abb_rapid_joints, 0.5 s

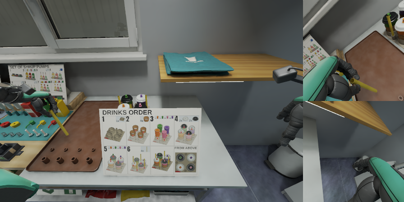R joints 55 67 -30 133 55 -108 70, 425 -285 295, 0 0 -100, 89 -46 0, 96, tips 15 -12 123, 21 106 124, 4 106 125, -13 107 122, -28 104 102. L joints 59 123 -65 115 94 -41 16, 350 559 235, 0 1 -100, -96 -29 -1, 7, tips 15 -35 125, 24 -58 126, 7 -55 125, -10 -40 65, -21 -40 58. Torso joints 284. Base. Camera 123 23 554, 77 23 -59, 27 -96 -2
T_ROB_R: MoveAbsJ [55.0,67.4,-29.8,132.7,55.2,-108.1,70.3], vmax, fine, tool0;
T_ROB_R: g_MoveTo 96.0;
T_ROB_R: Set_thumb [15.0,-12.0,123.1];
T_ROB_R: Set_index [21.1,105.6,124.2];
T_ROB_R: Set_middle [4.0,106.3,125.3];
T_ROB_R: Set_ring [-12.5,106.7,121.6];
T_ROB_R: Set_little [-28.1,104.4,102.2];
T_ROB_L: MoveAbsJ [59.4,123.3,-65.3,114.8,94.2,-40.7,16.0], vmax, fine, tool0;
T_ROB_L: g_MoveTo 6.7;
T_ROB_L: Set_thumb [15.3,-34.7,124.6];
T_ROB_L: Set_index [24.0,-57.7,125.5];
T_ROB_L: Set_middle [6.6,-55.1,125.0];
T_ROB_L: Set_ring [-9.5,-40.2,64.7];
T_ROB_L: Set_little [-21.0,-39.6,58.3];
Set_torso [283.7];
Set_base [0.0,0.0,0.0];

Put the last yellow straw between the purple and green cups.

T_ROB_L: MoveAbsJ [55.5,97.7,-48.0,89.6,88.0,-55.9,10.6], vmax, fine, tool0;
T_ROB_L: g_MoveTo 5.3;
T_ROB_L: Set_thumb [15.3,-35.7,124.4];
T_ROB_L: Set_index [23.9,-57.3,125.5];
T_ROB_L: Set_middle [6.5,-54.2,124.7];
T_ROB_L: Set_ring [-9.7,-40.4,64.7];
T_ROB_L: Set_little [-20.7,-39.6,58.2];
Set_base [0.1,0.1,0.0];
